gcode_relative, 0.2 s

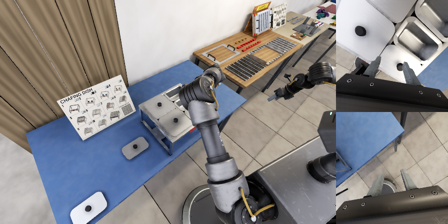R 436 -441 302, 30 -5 -95, -17 -98 0, 48. L 596 61 270, 6 4 -100, 61 -79 0, 60. Base. Camera 119 509 987, 54 -31 -78, -42 -90 7

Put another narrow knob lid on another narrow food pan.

T2 G91 G1 X-0.1 Y55.6 Z-1.7 A2.7 B-3.7 C-7.4 S59.7
